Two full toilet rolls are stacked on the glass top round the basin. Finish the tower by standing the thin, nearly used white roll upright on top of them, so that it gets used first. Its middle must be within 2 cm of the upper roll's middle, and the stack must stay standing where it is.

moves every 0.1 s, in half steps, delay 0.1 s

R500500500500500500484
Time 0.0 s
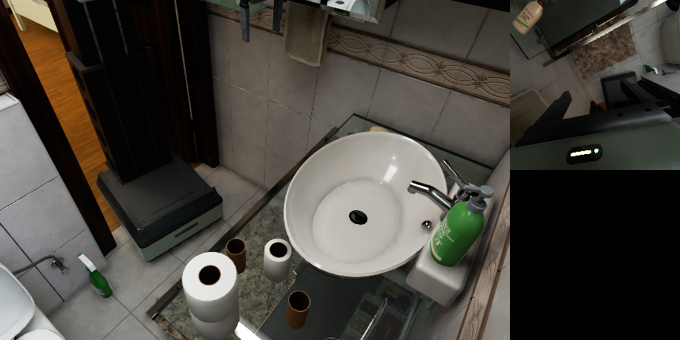C544 R501609508499600500423499436110e479542519

R501500493
R499500480499498498500
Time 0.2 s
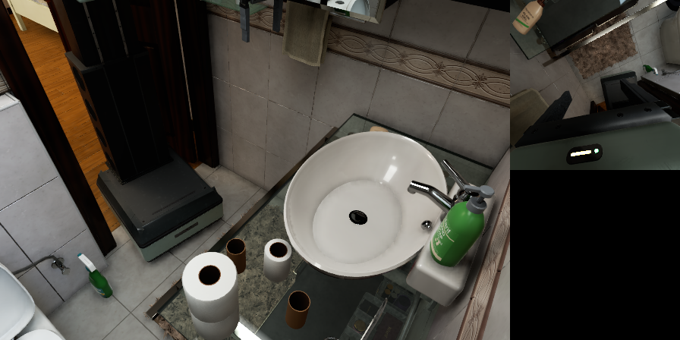C544 R501609508499600500423499436106e479542518

R499500458497494495500
R500498436496490491500
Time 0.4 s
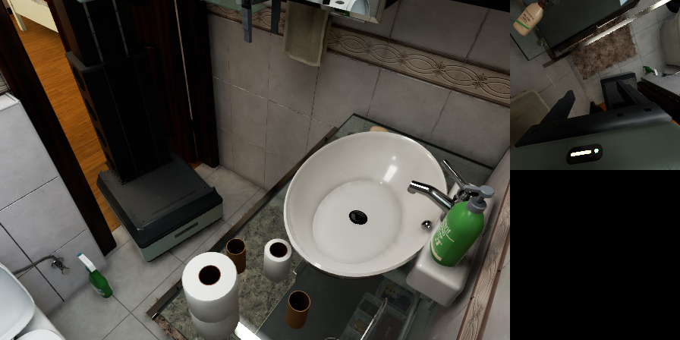C544 R501609504501600499425500434094e478542515

R501498415494486487500
R501496397491484487500
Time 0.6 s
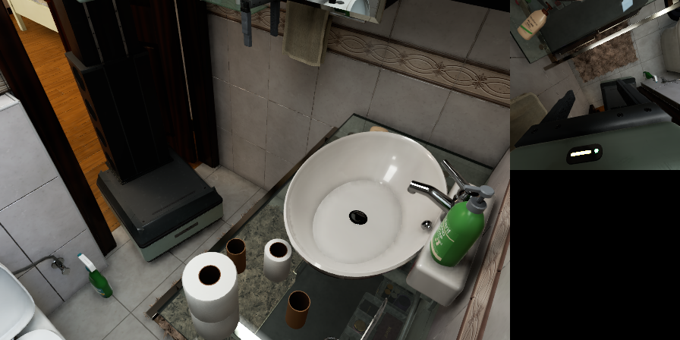C544 R501609495506600497428502431094e476542509

R499496389491484487500
R499494389491484487500
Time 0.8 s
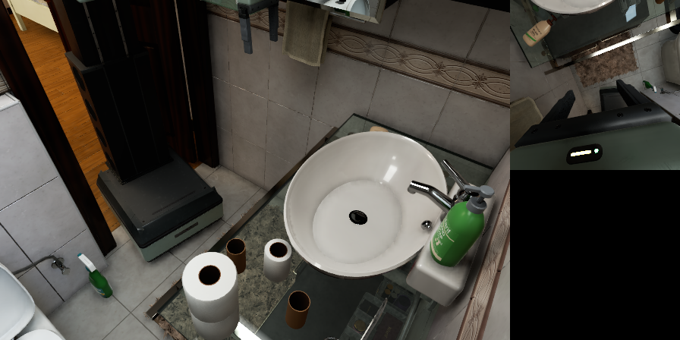C544 R501609483511599495433504426094e473542500

R501492388490484485500
R502492390490484485500
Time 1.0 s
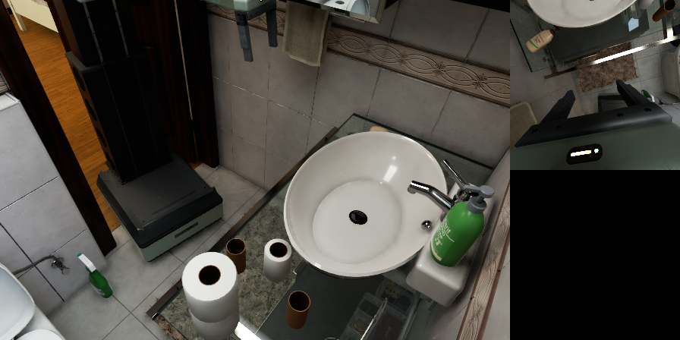C544 R501608474515599494436505423094e472542495

R499490389490484485500
R500490391490484485500
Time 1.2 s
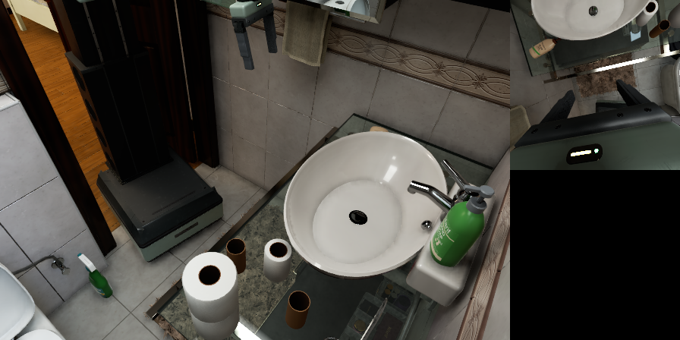C544 R501607459523597492443506418094e467542481

R500488391490484485500
R500488391491486487500
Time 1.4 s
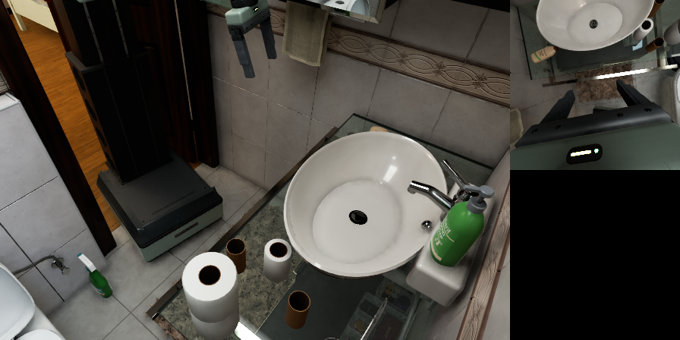C544 R501606447529595490449507414094e465542472

R500486391491486487500
R499486389490484485500
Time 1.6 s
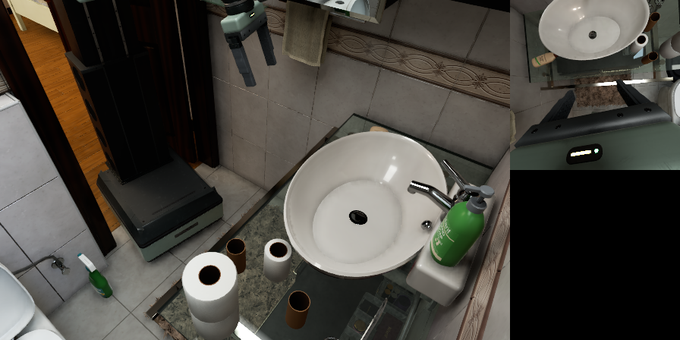C544 R501605438533594490452507412094e463542467

R500484391490484485500
R501484393493484486500
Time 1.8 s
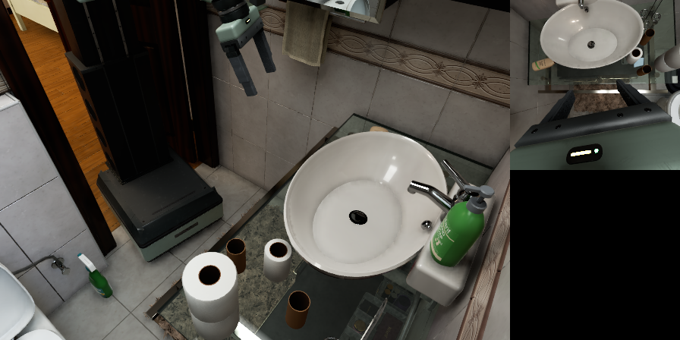C544 R501604426538592489459507409094e461542456

R500482391493484486500
R499480389490484485500
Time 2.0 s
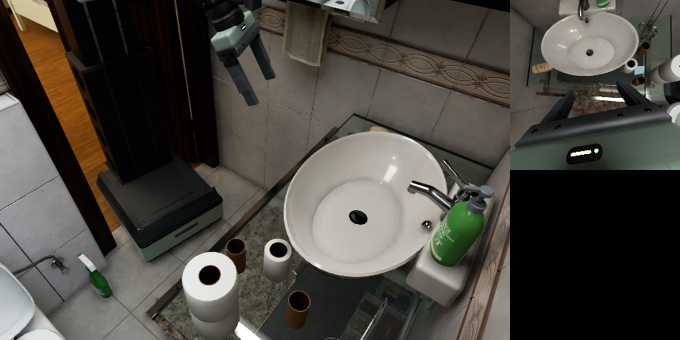C544 R501602415544589490465507407094e459542445

R500480391490486485500
R498480392490486485500
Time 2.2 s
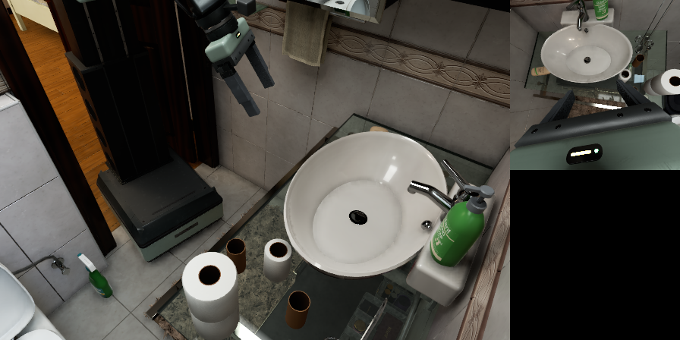C544 R501600400551586490472505404094e455542428

R498478392490484485500
R498478392492484484500
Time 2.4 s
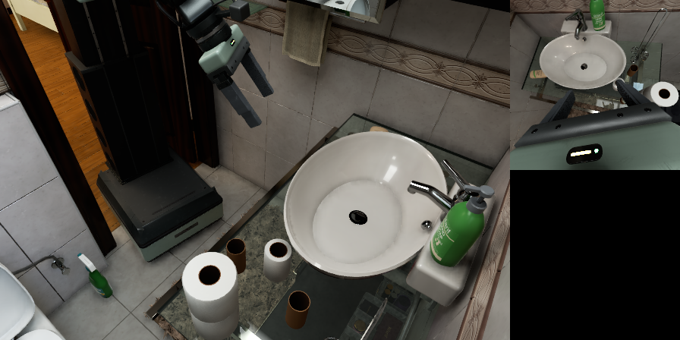C544 R500597388556582491479504402094e452542417

R500478400493486486500
R501480411494488487500
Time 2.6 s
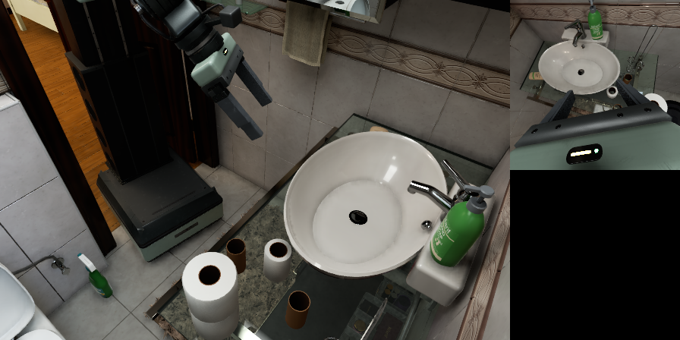C544 R500596379560580492483503401094e451542410

R499484434494490492500
R499490458495494494500
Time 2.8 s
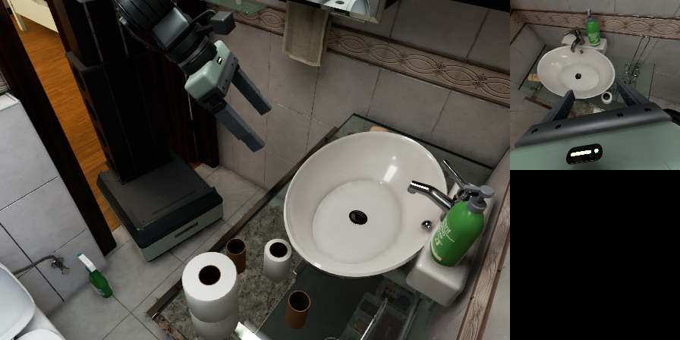C544 R500594369564577494489501401094e448542396

R500494478
R499498494499500498500
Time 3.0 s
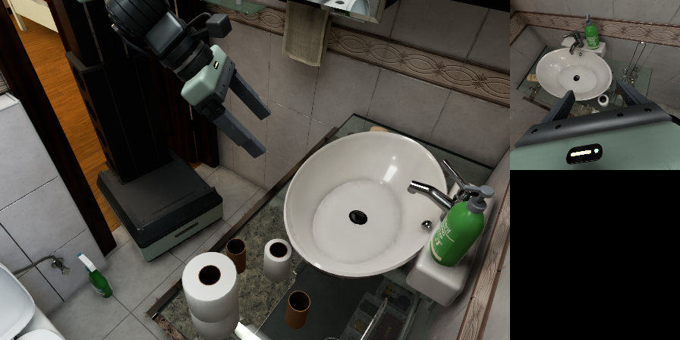C544 R500593367565576494490500401094e448542395

R500498500
hold
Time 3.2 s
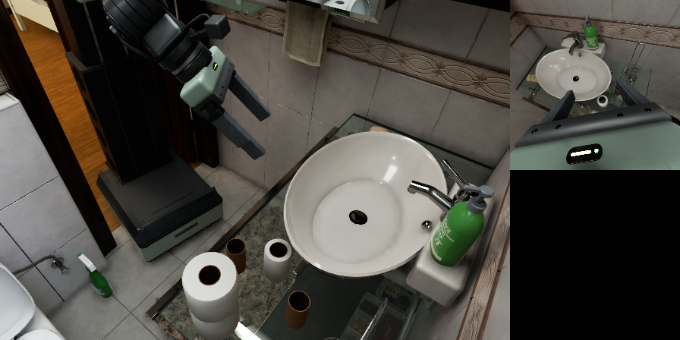C544 R500593366565575493490500400094e448542394

hold
R500502500
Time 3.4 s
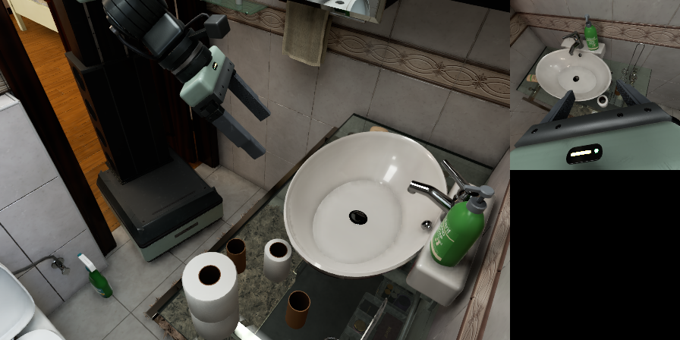C544 R500593366565575493490500401094e448542394

R500508500e500508500
R500518500e500520500
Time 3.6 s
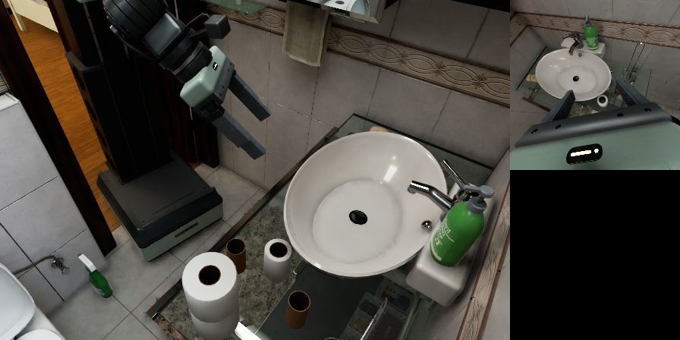C544 R500594366565576493490500401094e448543394

R500530500e500530500
R500538500e500538500
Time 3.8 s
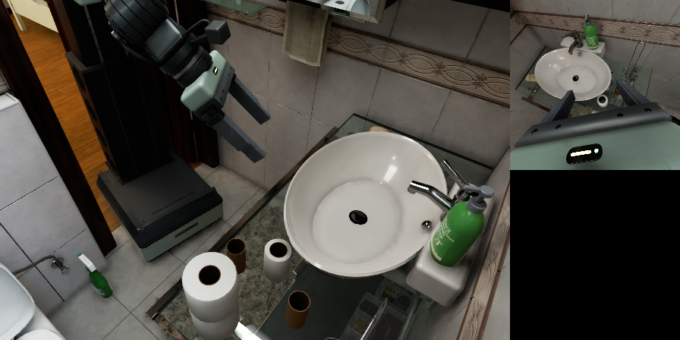C544 R500597366565576493490500401094e448546394

R500546500e502542499
R500554500e506544499
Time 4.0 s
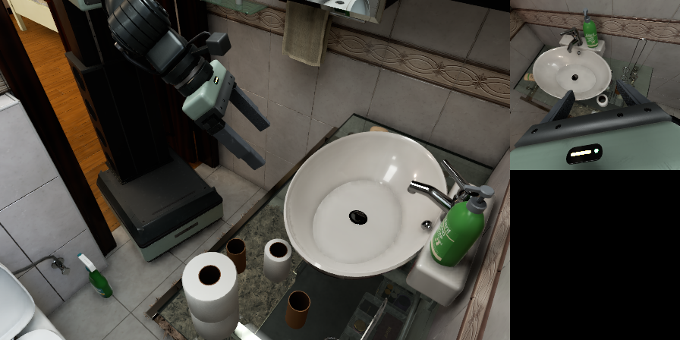C544 R500601366565576493490500401094e448551394

R500558500e508544498
R500554500e506544499
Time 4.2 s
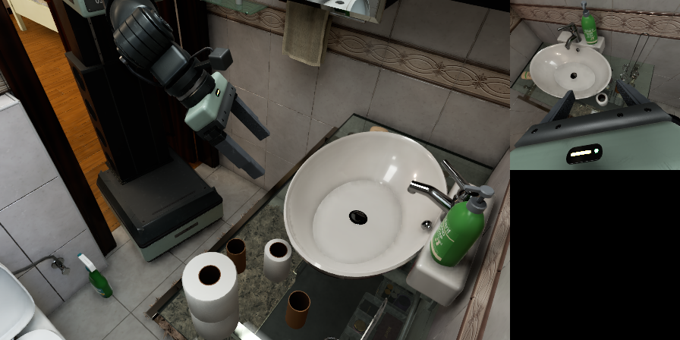C544 R500606366564576493490500401094e448553394

R500550500e502544499
R498548501e500544500
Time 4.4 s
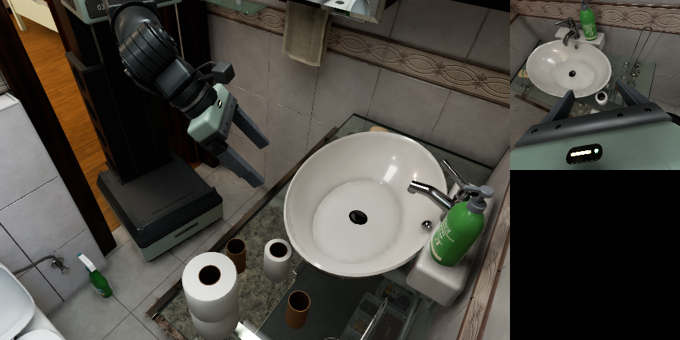C544 R500612366564577493490500401094e449561394

R498552501e502544499
R500552500e502544499
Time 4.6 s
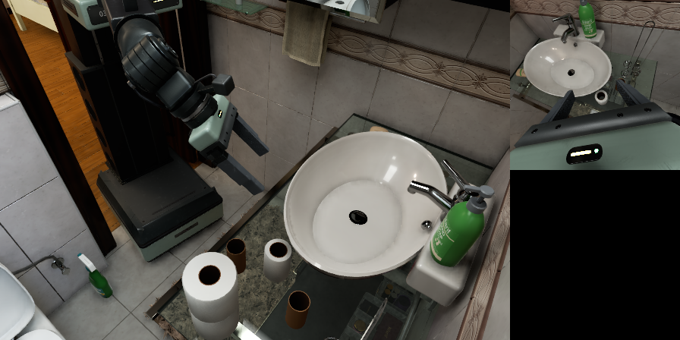C544 R500617366564577493490500401094e448566394

R500550500e502544499
R500550500e502544499
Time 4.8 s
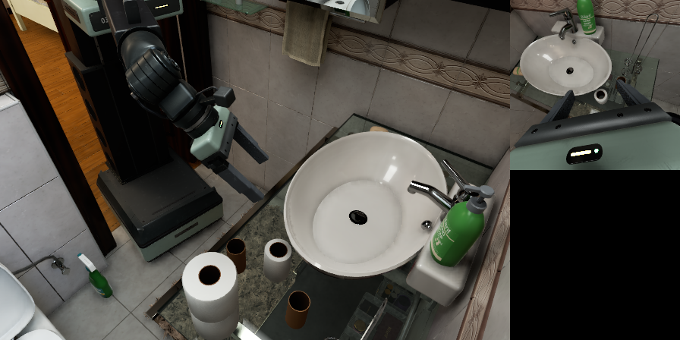C544 R500622366564577494490500401094e449571394

R500550500e502544499
R500550500e502544499
